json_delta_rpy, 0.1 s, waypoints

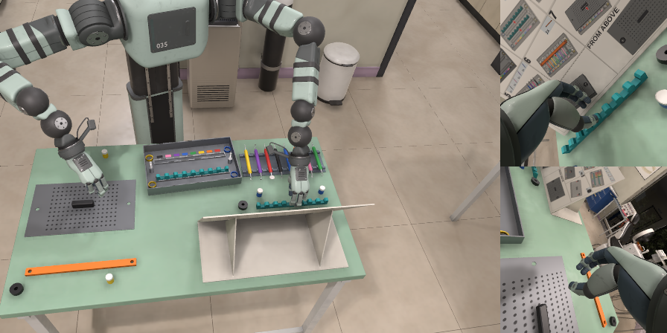R 409 -340 130, 0 2 -100, 96 29 1, 23, tips 13 21 105, 20 57 105, 5 57 105, -8 34 55. L 620 179 49, 1 0 -100, -94 33 -1, 23, tips 13 -22 105, 20 -57 105, 5 -57 105, -8 -34 56. Base. Camera 1139 -371 1048, -52 38 -77, 47 87 11

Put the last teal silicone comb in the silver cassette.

{"right": {"position": {"x": 2.3, "y": -27.7, "z": 5.2}, "rotation": {"roll": -0.6, "pitch": 0.2, "yaw": 2.5}, "grip": 0.30, "thumb": {"thumb_x": 0.1, "thumb_y": -1.2, "thumb_z": 0.0}, "index": {"index_x": 0.0, "index_y": 0.1, "index_z": 0.0}, "middle": {"middle_x": 0.0, "middle_y": -0.1, "middle_z": 0.0}, "ring": {"ring_x": 0.0, "ring_y": 0.0, "ring_z": 0.1}}, "left": {"position": {"x": -0.1, "y": 0.3, "z": 0.1}, "rotation": {"roll": 0.2, "pitch": -0.5, "yaw": 0.4}, "grip": 0.29, "thumb": {"thumb_x": 0.3, "thumb_y": 0.7, "thumb_z": 0.2}, "index": {"index_x": 0.9, "index_y": -0.4, "index_z": 0.3}, "middle": {"middle_x": 0.0, "middle_y": 0.5, "middle_z": 0.3}, "ring": {"ring_x": 0.0, "ring_y": 0.8, "ring_z": -0.5}}, "base": {"forward": -0.1, "left": 0.3, "turn_left": 0.0}}
